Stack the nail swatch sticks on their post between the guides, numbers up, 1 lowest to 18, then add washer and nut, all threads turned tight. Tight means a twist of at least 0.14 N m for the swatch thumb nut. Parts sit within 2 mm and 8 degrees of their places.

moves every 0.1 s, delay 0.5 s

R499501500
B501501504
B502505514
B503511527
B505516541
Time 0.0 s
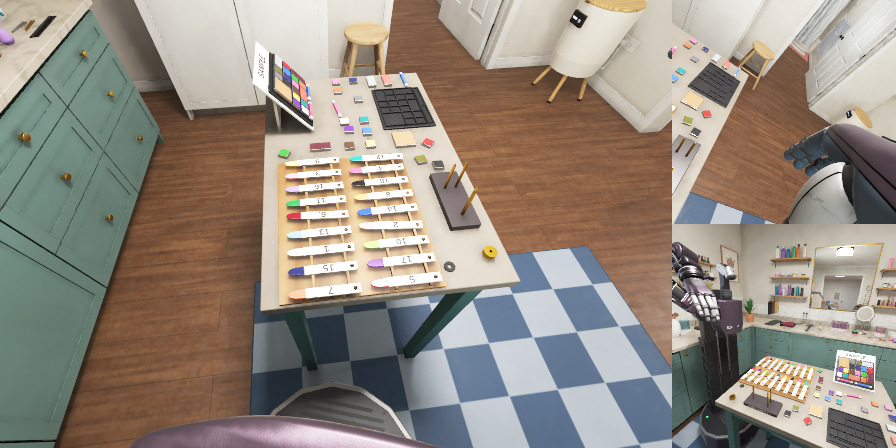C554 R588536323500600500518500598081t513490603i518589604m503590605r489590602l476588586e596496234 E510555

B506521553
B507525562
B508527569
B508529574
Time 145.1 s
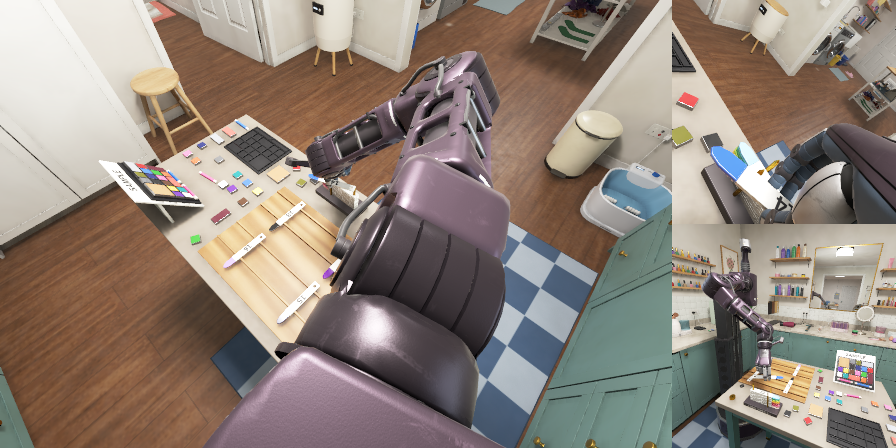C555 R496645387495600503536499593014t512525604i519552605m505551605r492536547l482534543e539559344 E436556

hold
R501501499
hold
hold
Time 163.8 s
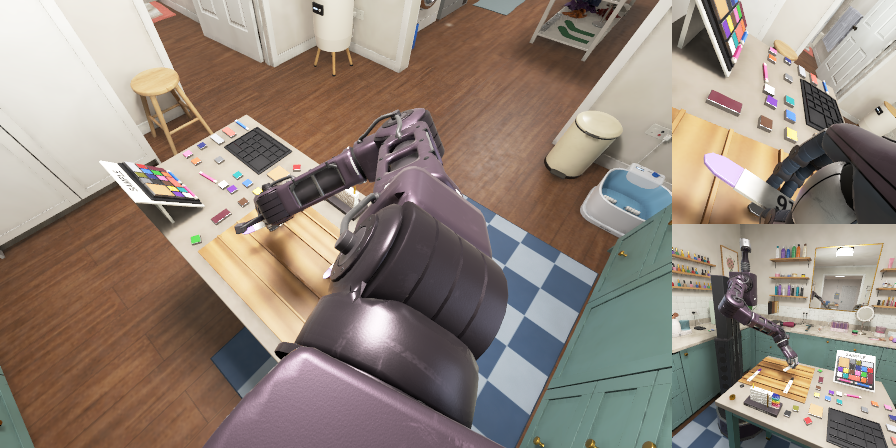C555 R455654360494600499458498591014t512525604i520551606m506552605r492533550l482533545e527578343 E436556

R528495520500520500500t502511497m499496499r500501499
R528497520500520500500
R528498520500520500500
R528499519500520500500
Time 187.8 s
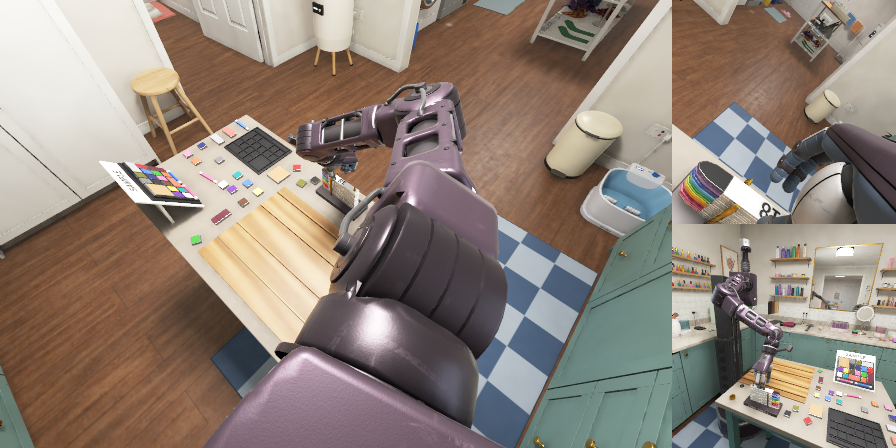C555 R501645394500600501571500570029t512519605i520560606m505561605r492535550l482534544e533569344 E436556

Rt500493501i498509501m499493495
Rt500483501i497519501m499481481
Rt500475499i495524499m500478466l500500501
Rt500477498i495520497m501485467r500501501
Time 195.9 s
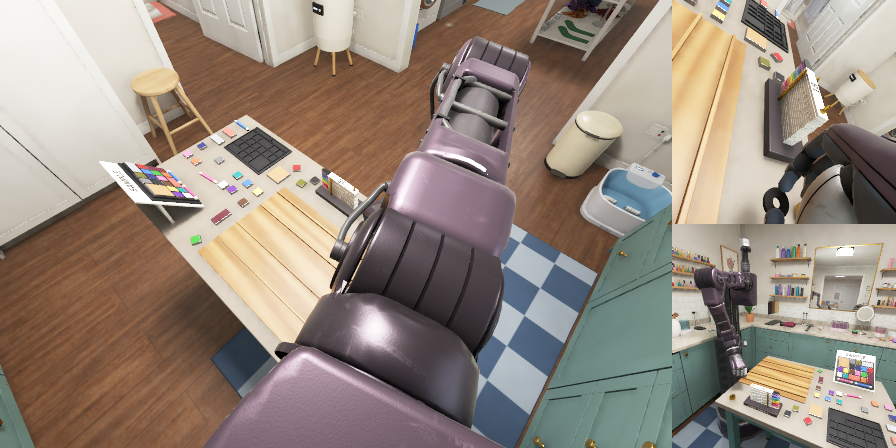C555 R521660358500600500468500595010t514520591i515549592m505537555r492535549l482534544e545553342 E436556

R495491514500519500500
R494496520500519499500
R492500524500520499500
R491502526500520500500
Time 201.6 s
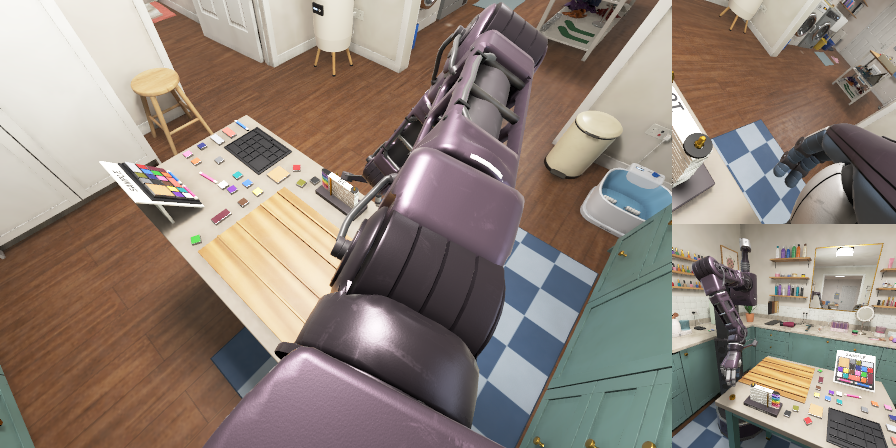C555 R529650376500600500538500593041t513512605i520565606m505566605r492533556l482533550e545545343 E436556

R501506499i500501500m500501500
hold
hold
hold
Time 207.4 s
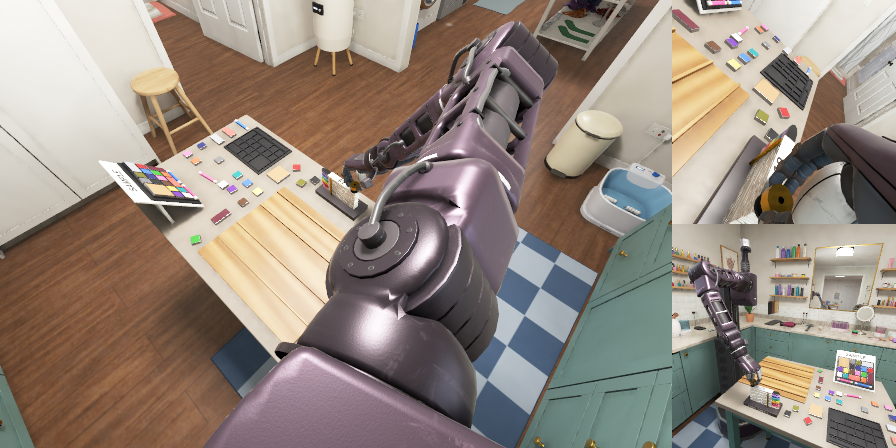C555 R511648385500600500432500573019t512523605i519554605m505555606r491535547l482535543e549549340 E436556

R501501498
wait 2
Ri500495499m500493498r500501500
Rt501510497m500493497
Rt501512497i499494498m500492497
R500501499500503500500i499494498
R499501499500509501500t501511497r500500499
R500501499500514500500t501509498i499495499
R500501499500517500500t502508498i500497499m500494498
R500501500500524500500
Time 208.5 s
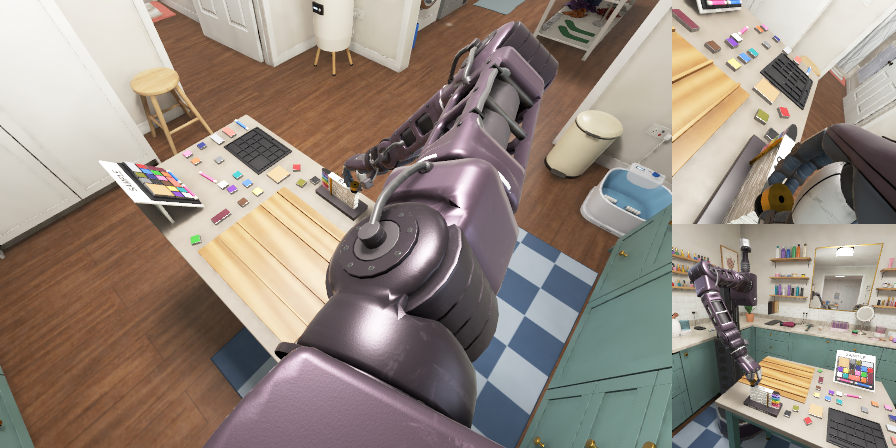C555 R511648384500600500432500573018t512524604i520554606m505556606r492536547l482535543e549549340 E436556

R500501500500532500500t502509498i499496499
R501501500500537500500
R501501500500544500500
R502502500500551500500t502509498i500497500
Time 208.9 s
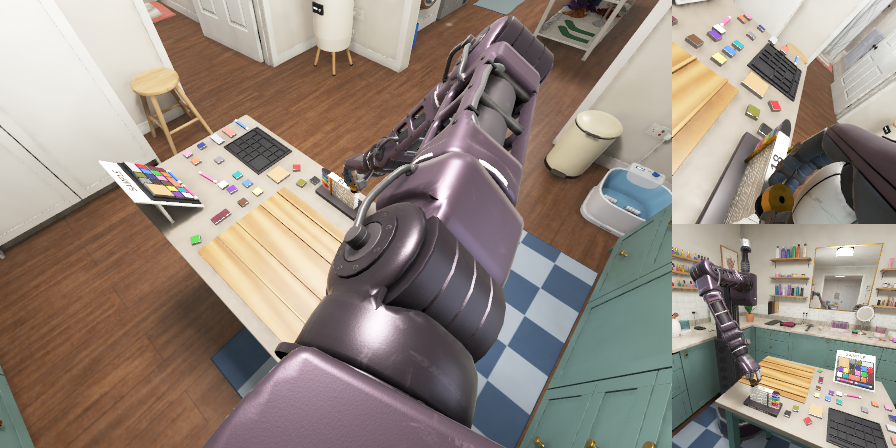C555 R511648384500600500440500580018t511524605i520554605m505556606r492536547l482535543e548548341 E436556

R502502500499554500500t502510497i500497499
R501501500499555499500t502511497m500494498
R501501499500555499500t501513496i499496498
R501501499500553499500
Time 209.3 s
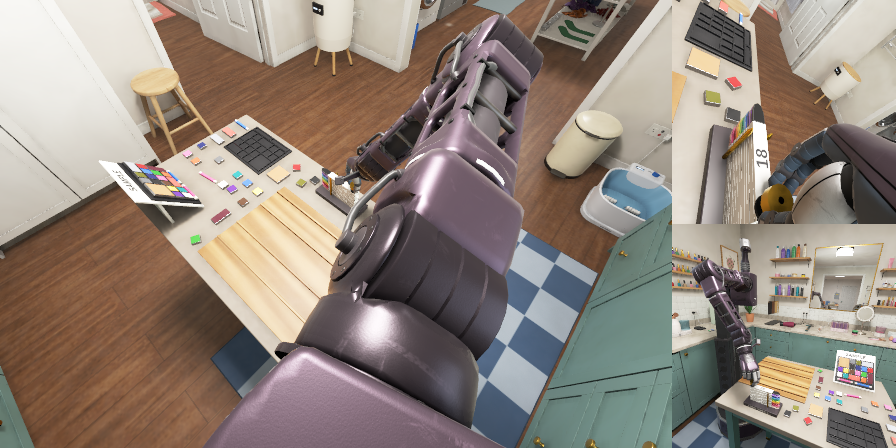C555 R511648385499600500485499599018t512523605i520553605m505555605r492536547l482535543e545548342 E436556

R501501498500544500500m499493497
R501501498500535500500
R501502498500530500500i499495499e483504504
R501502497500529499500e476496507
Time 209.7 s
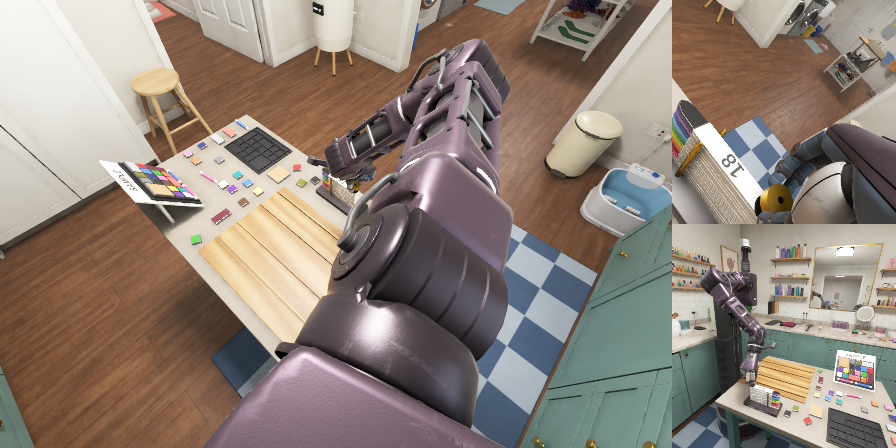C555 R511648385500600500558500582018t513523605i520553605m506555605r492536547l482535543e541555344 E436556

R501501498500534499500e470493508
R501501498500540500500e468496507
R501500499500532500500e475496504
R501500499500516500500
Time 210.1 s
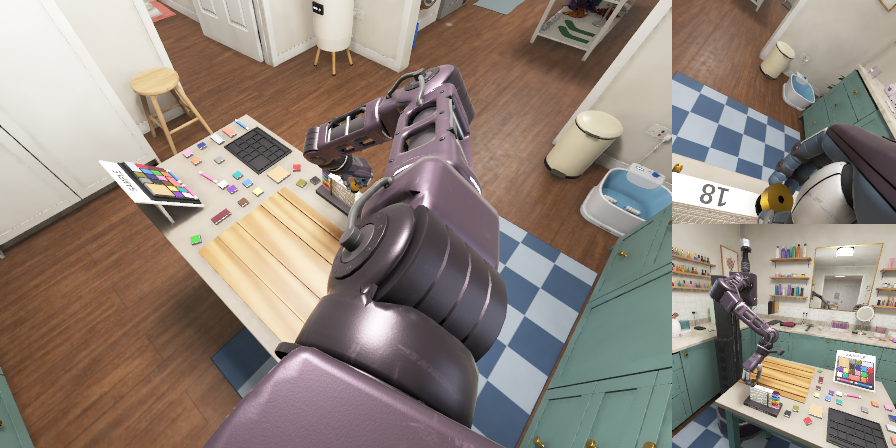C555 R511648385500600500592500540018t513524604i520554605m505555605r492536547l482535543e534564345 E436556

Rt499512497
hold
hold
R500501498501494500500t499508498i499496499m500495498
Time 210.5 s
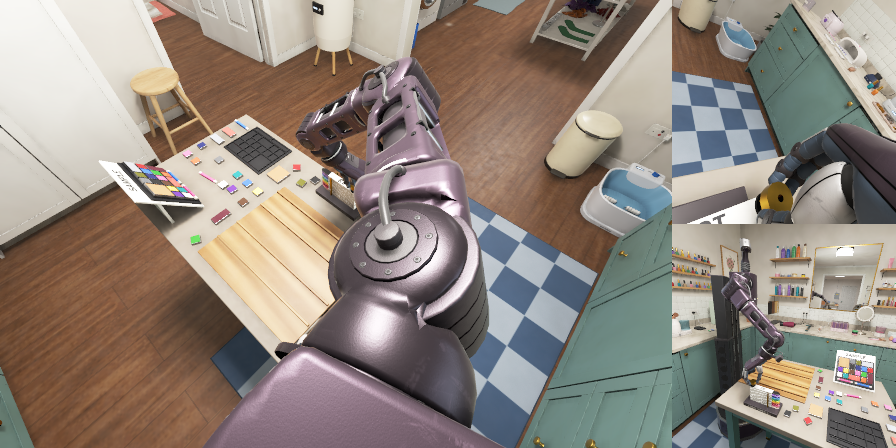C555 R511648385500600500599500485018t514524604i520554605m505555605r492536547l482535543e522563348 E436556

R500501498501485500500t500502500i500499500m500499500
R501501498500468500500t500499500i500501500m500501500
R501501499500452500500t499497500i500503500m500503500
R501501499500444500500
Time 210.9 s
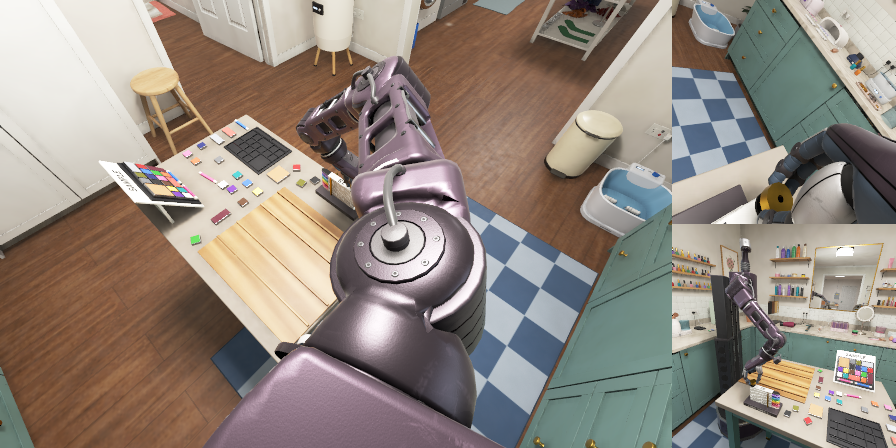C555 R511648385500600499597500477018t514524604i520554605m505555605r492536547l482535543e518563348 E436556

R501501499500442500500i500501500
R500501499500442501500i500501500r500500501l500500501
R500501499500443501500r500500503l500499503
R500501499500443500500
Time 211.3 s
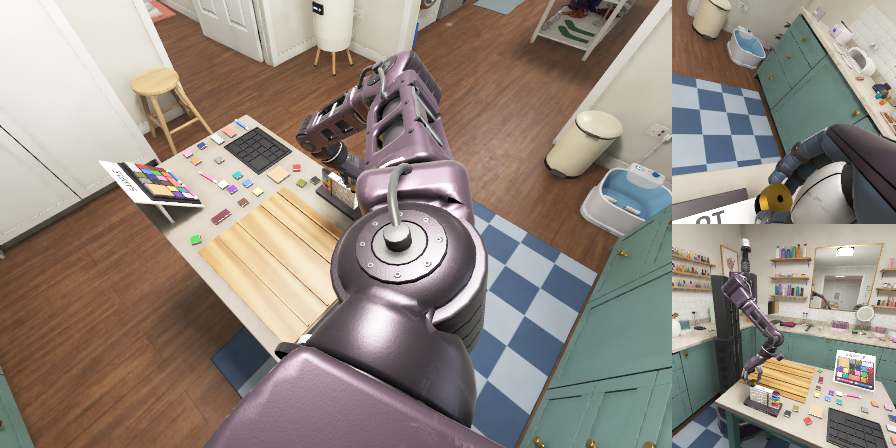C555 R511648385500600500600500507021t515522605i520555605m505556605r492536547l482535543e522561348 E436556

R500500499500442500500
R501500498500442501500r500499501e531489484
R501500499501443501500r500500502l501499502
R500501499501445501500
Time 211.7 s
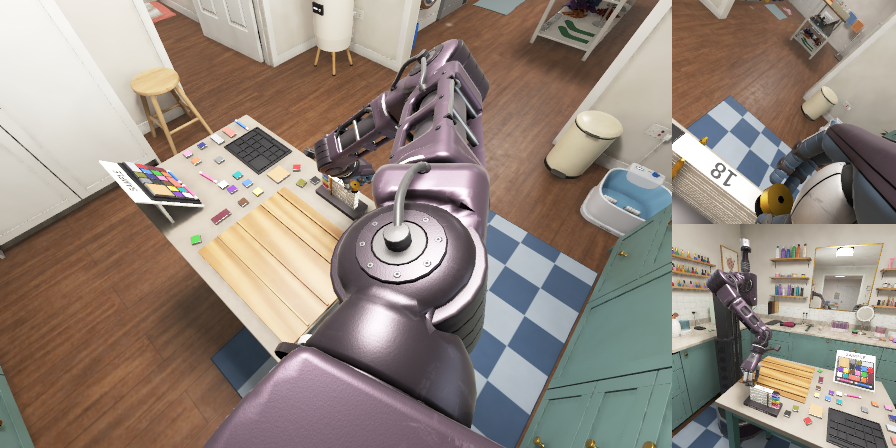C555 R511649385500600500570500571024t514520605i520557605m505558605r492536547l482535543e535556346 E436556

R501501499500448501500r500500502l500500501
R502502498499464500500t499501500r500499501l500500501
hold
hold
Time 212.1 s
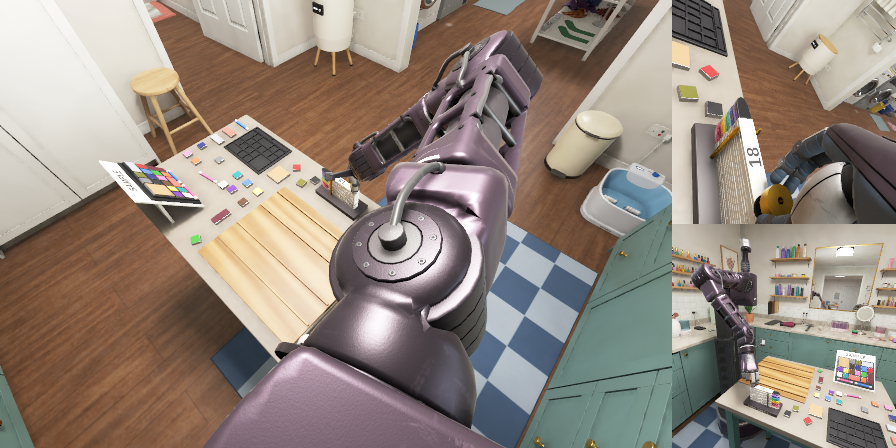C555 R511648385501600500496500600025t513520605i520558605m505558605r492535550l482534545e547552341 E436556

R500502500500500500500r500500501l500500501
R500502500r500500502
Rl500500501
Rt500506500i500495500m500495500r500499502l501500502
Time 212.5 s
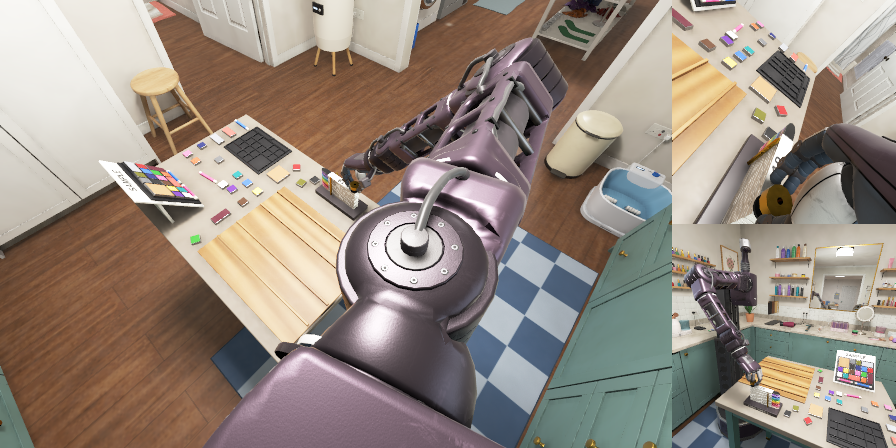C555 R511648385500600500432500573025t513520605i520558605m505558605r492535552l482533547e553552338 E436556

R501502500500502500500
R501502500500504500500t500501500i500495500m500495500
R500503500501507500500t500503499i500499500m500499500
R500503500501516500500t500508498i499497499m500497499l500500499
R500502500500533501500t501514496i499496498m500496498r500500498l500500498
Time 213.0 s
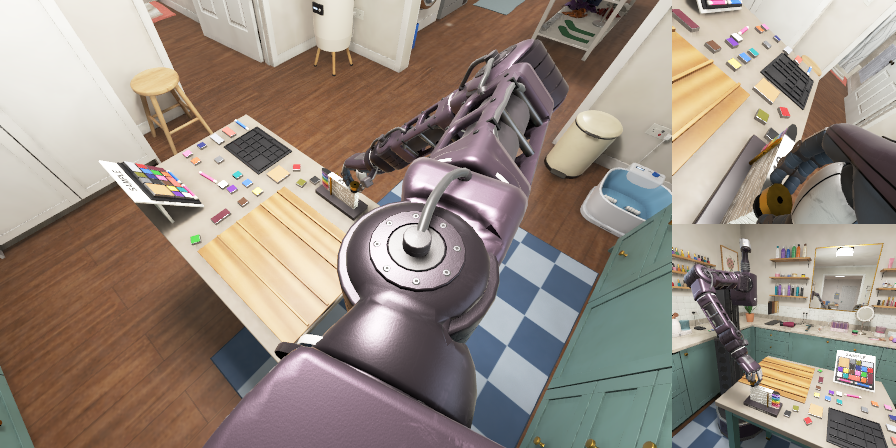C555 R511648385500600500431500573025t513521605i520558605m505558605r492535554l482533548e553553338 E436556

R500502500500548500500t502516495i499495498m500495497
R500503499500555499500t503516496m500495498r500500497l501500498
R500502499500557499500t503515496l501500498
R500502499500558500500r500500498
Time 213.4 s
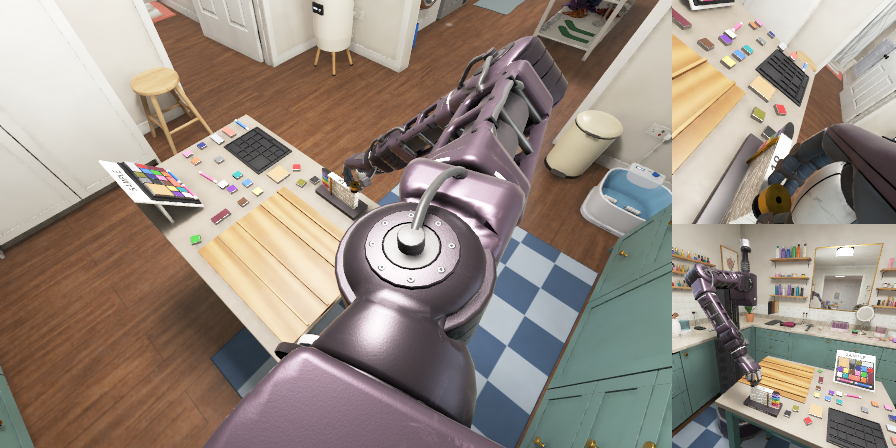C555 R511648385500600500434500575020t513521605i520554606m505555606r492534555l482533550e553552338 E436556

R500502499500557500500r500500498l500500498
R500502499500557500500
R500501500500558500500r500500498l500500498e468510510
R500501500499558500500
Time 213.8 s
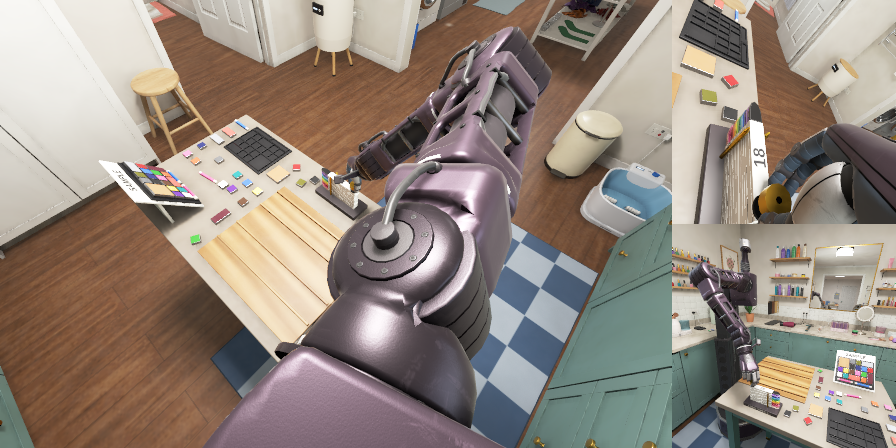C555 R511648386500600500489500599018t512523605i520553605m505554605r492534553l482533548e548551341 E436556

R500501500500557499500r500501498l500501498
R500501499500558499500
R500501499500551500500e470507503
R500501499500530500500
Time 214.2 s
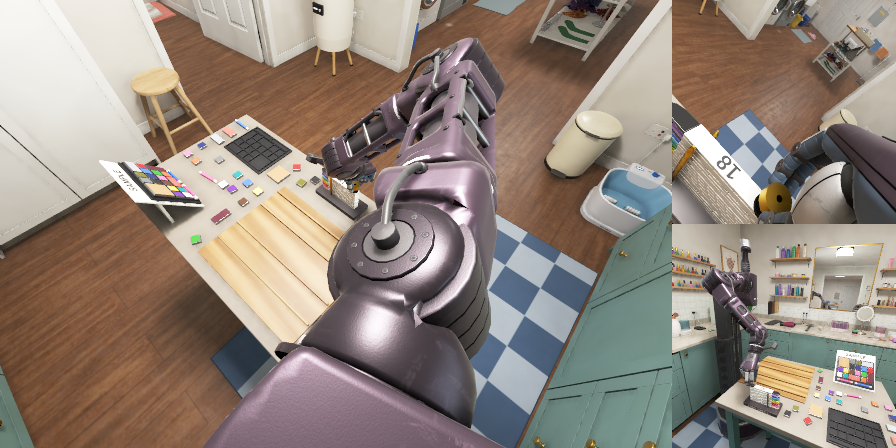C555 R511648385500600500565500576018t513523604i520554605m505555605r492533551l483533546e537556345 E436556

R500501500501511500500r499501499l500501499
hold
hold
R500501500500494500500t501509498i499496499m500496498
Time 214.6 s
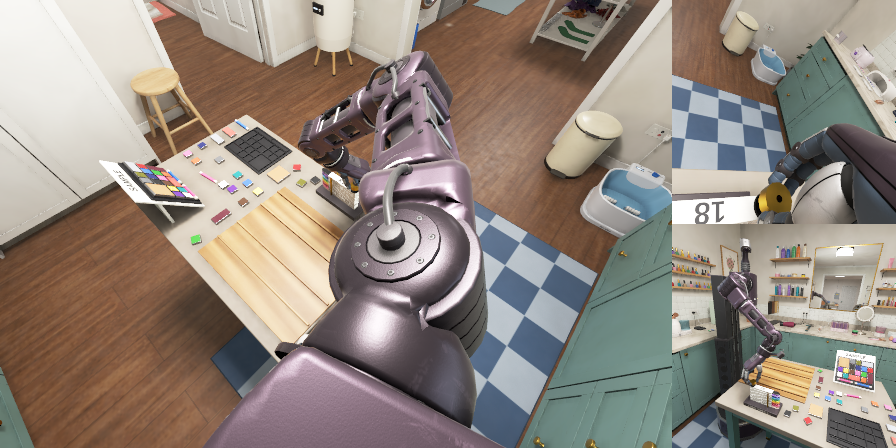C555 R512648385500600500600500505018t513523604i520554605m505555605r492534549l482534544e524562348 E436556

R500501500500486500500t500502500i500499500m500499500
R501501500500469500500t500498500i500501500m500502500
R501501500500453501500t499497500i500503500m500503500
R501501500500444501500
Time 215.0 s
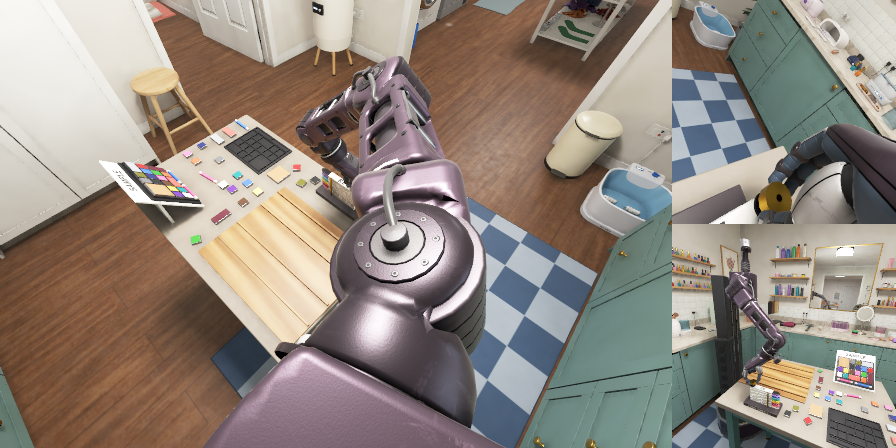C555 R511648385500600500597500478018t513524604i520554605m505555605r492535548l482535543e518563348 E436556

R500500499501442501500
R500500499501442501500m500501500r500500501l500499501
R499500499500443501500r501499502l500499502
R500501499500443500500r500499504l500499503
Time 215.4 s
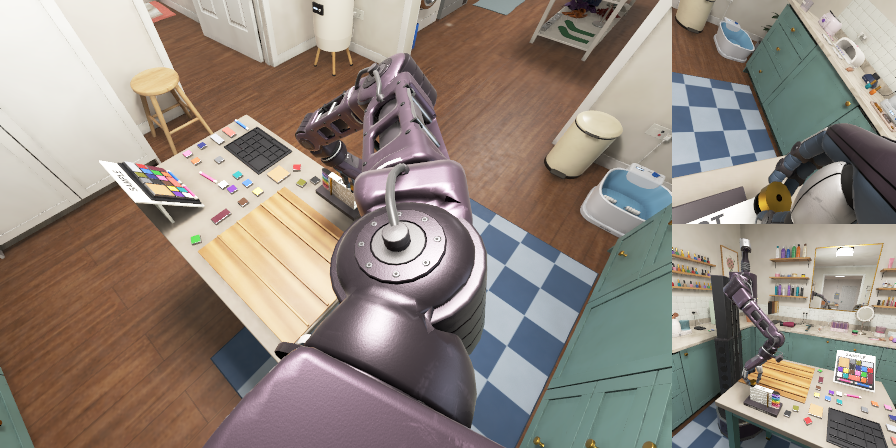C555 R512648385501600499600499498020t514522605i520555605m505555605r491535547l482535543e521561348 E436556

R500501499501443500500
R500500500501443500500e530489485
R500500500500443501500r500500502l501498503
R500500500500445501500l501499503
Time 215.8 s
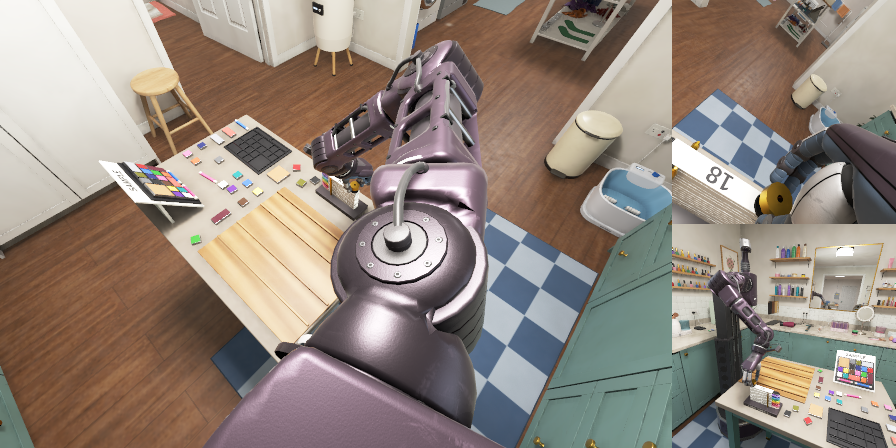C555 R511649385500600500570500571025t513520605i520558605m505558605r491535548l482535543e535556346 E436556

R502500500500448501500t499501500r500500502l501499502
R502502499500464500500r500500502l500500501
R503503499500485500500l500500501
R501502500500497500500r500500502
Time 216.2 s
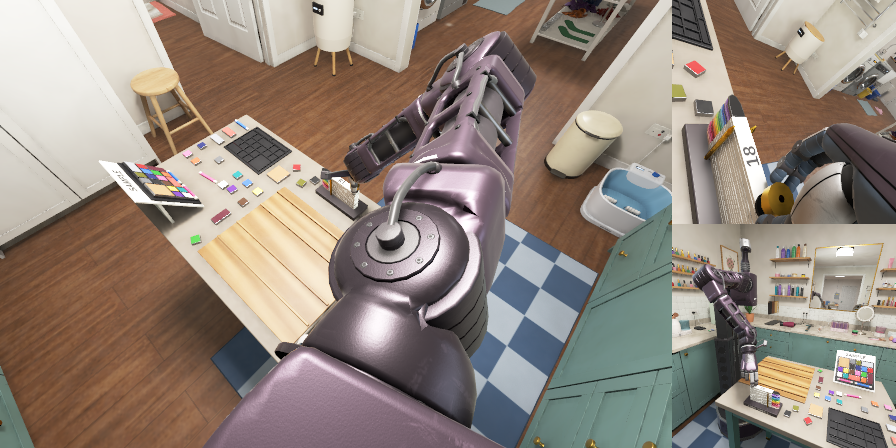C555 R511648385501600500496500600025t513520605i520558605m505558605r491534551l482534546e547552341 E436556

Rl500500501
hold
hold
hold
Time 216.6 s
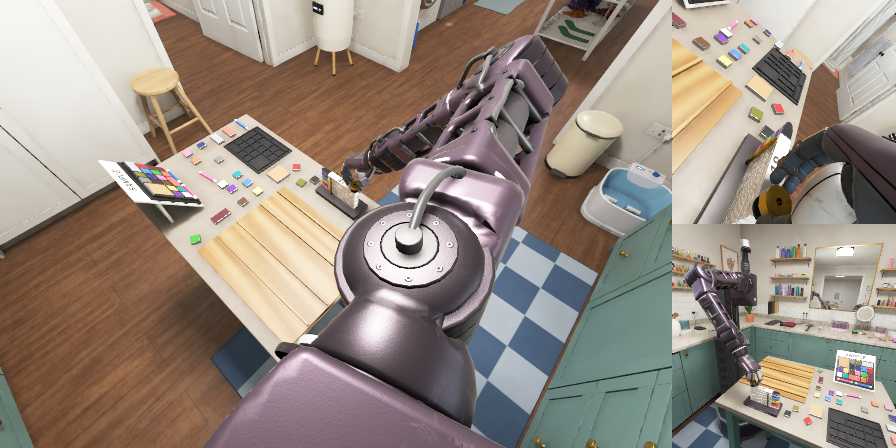C555 R511648385500600500433500575025t513520605i520558605m505558605r492534554l482532548e553552338 E436556

hold
R501504500
hold
R500503500
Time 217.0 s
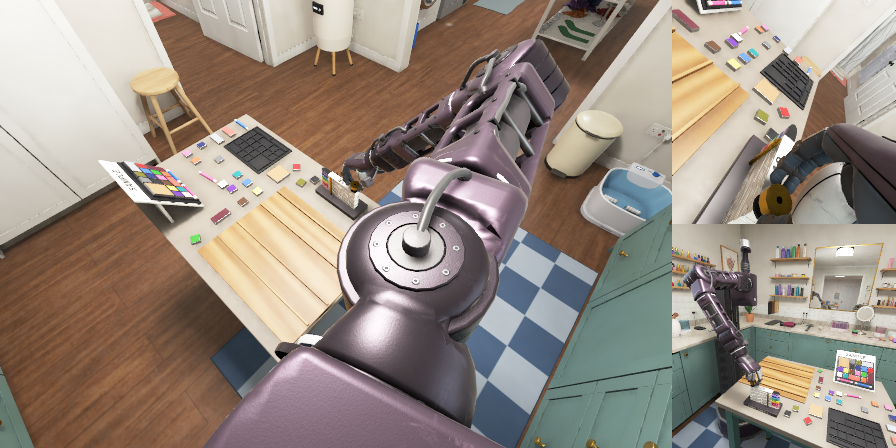C555 R511648385500600500431500573025t512521605i520558605m505558605r492534555l482532550e554552337 E436556

hold
hold
R500502500500501500500i500497500m500497500
R500503500500503500500t500501500i500496500m500495500
R500503499500506500500i500495500
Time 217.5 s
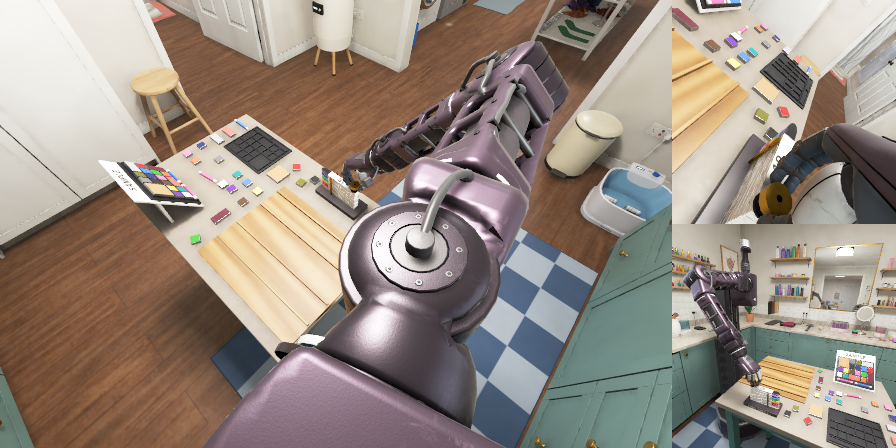C555 R511648385500600500432500573025t512520605i520558605m505558605r492534555l482532550e554553337 E436556

R500502500500512500500i500495500m500495500
R500502500501529500500i500495500m500499500
R500503500501546500500t501506499i499499500
R501503498500555500500t502512497i499499499m500498498r500500498l500501499
R501502498499557500500t502517496i499497499m500495498l501500498
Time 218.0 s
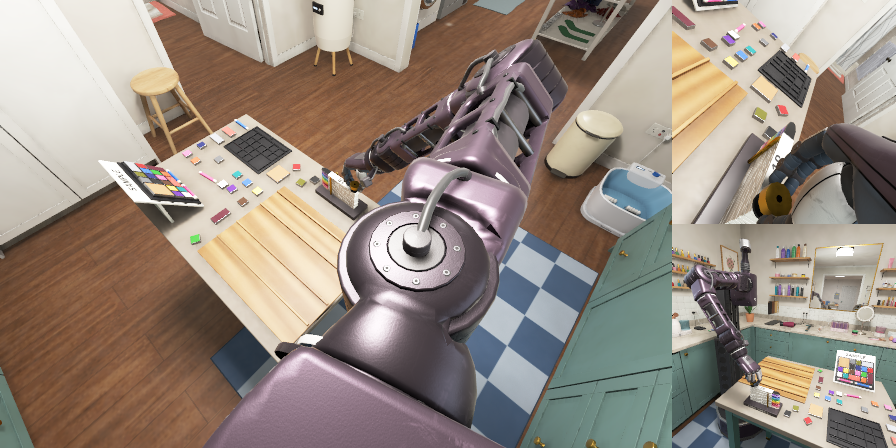C555 R511648385500600500434500575022t512520605i520555605m505555605r492534555l482532550e553553338 E436556

R500502498499558499500t503514496i499495498r500500497l501501498
R500501499500557499500t503513497i499494498m500495498l501501498
R499501500500557499500i499493498r500500498l501500498e469509512
R499501500500557500500m499494498r500500498l500500498
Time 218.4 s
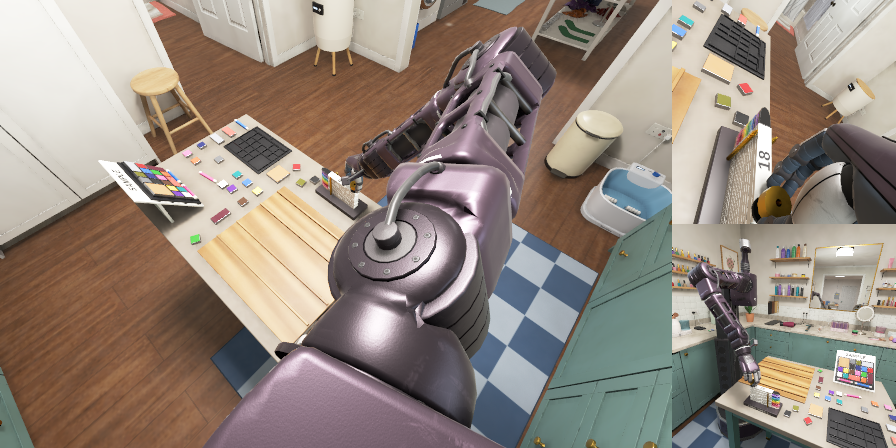C555 R511648386499600501475499597021t511520605i520553606m505554605r492534555l482532550e549551340 E436556

R499501500500557500500t503512497r500500498l500500498
R500501500500557500500e466507507
R500501501500558499500t504512497r500500498l500500498
R499500501501554499500
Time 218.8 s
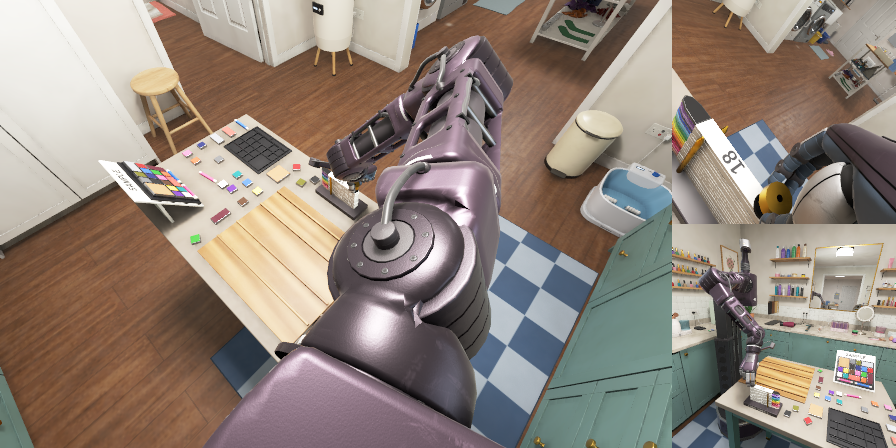C555 R512648385500600500554500584018t511523604i520554605m506553605r492534553l482534547e541555344 E436556

R499500501501534500500
R499500501501513501500m500496498r500501498l500501499
hold
hold
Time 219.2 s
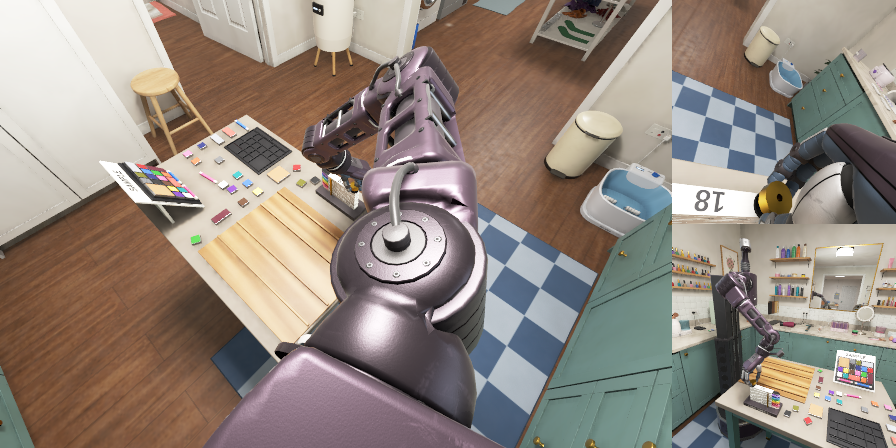C555 R512649385500600499598500519017t511523604i521553605m505552605r492534550l482533545e527559348 E436556

R500501501500494500500t502507498i499494498m500497499
R500501501500486500500t501502500i500498500m500499500
R501501501501469500500t500499500i500501500m500501500r500500501
R501501502501453500500t500497500i500503500m500503500
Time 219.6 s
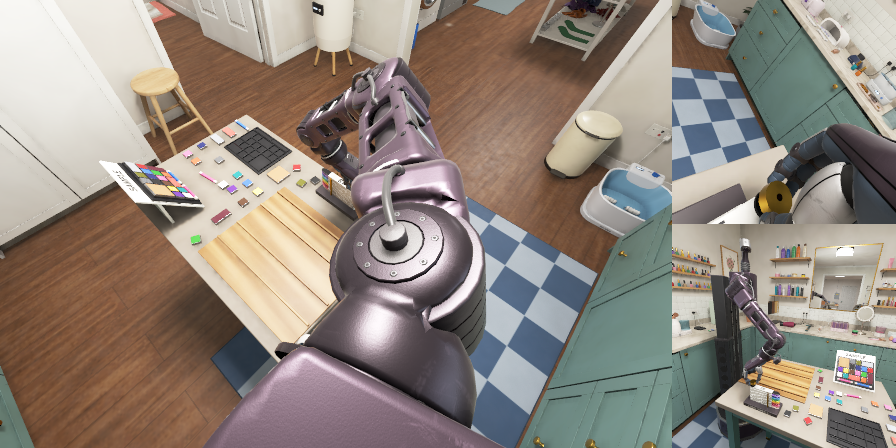C555 R511649385500600500597500478017t512523604i521554606m505552605r492534548l482534544e518563348 E436556

R500501501500444500500t500497500
R500500500500443500500
R500500498500443501500
R500500498500443501500
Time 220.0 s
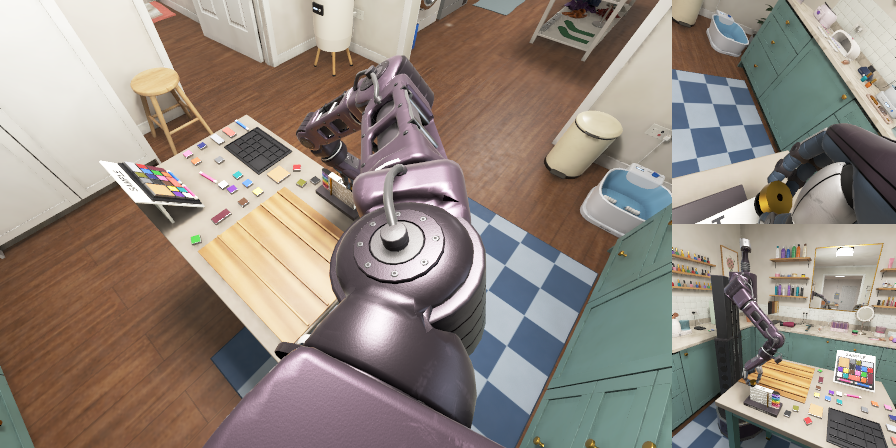C555 R511649385500600499600500491019t512523604i521555606m505553605r492535548l482534543e519563348 E436556

R500500499501443501500t500501500i500502500m500502500r500499501l500500501
R501501499501443500500
R501501499501443500500r500500502l500498502
R500500500500444500500t500501500r500500502l501499502e523491487
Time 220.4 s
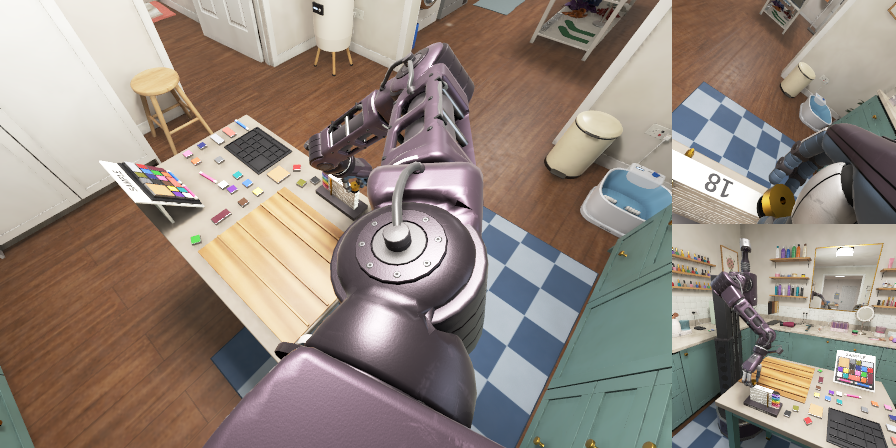C555 R511649385500600499577500564025t512519604i521557606m505556605r492535549l482534543e531558347 E436556

R501500500500448500500i499499500r500500503l501499502
R501500500500454501500m501500500r500500504
R502501499500464501500t500501500r500500502l500500501
R502502500500480500500r500500502l500500501
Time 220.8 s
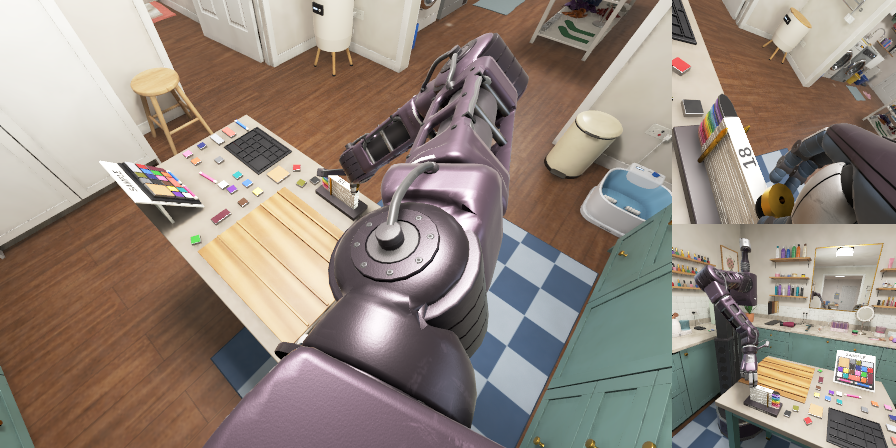C555 R511649385500600500507500600026t512520604i521559606m505557605r492534549l482534544e544553343 E436556

R502503500l500500501
Rl500500501
Rl500500501
Rt500504500i500495500m500497500r500500501l500500503
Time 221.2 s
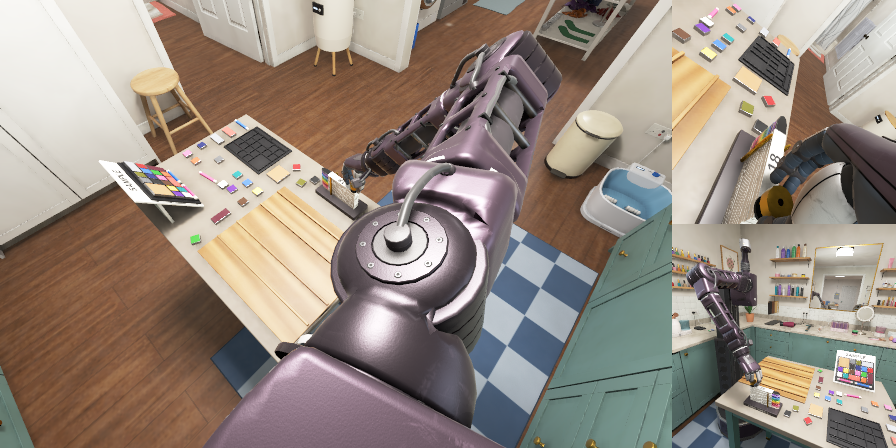C555 R511648385500600500440500580026t512519605i520558606m505558605r492534553l482533546e551551339 E436556

R500502500500501500500t500505500i500494500m500495500
R500502500500502500500t500505500i500493500
R500503500500505500500t500500499i500498499
R500503499500510500500t501506498i499496498m500499499
R499502500500524500500t501511497i499495498m500498499r500500498l500500498
